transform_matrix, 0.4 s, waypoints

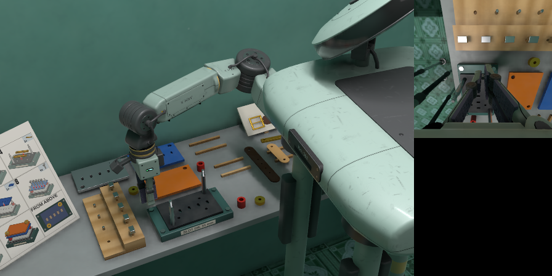R 423 406 877, -1 0 -100, 99 13 -1, 6. Base. Camera -632 519 1774, 80 -21 -57, -29 -96 -5
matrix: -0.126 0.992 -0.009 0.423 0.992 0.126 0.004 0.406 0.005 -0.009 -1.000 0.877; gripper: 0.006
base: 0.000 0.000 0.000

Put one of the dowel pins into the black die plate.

matrix: -0.126 0.992 -0.014 0.438 0.992 0.126 -0.005 0.354 -0.003 -0.014 -1.000 0.846; gripper: 0.000
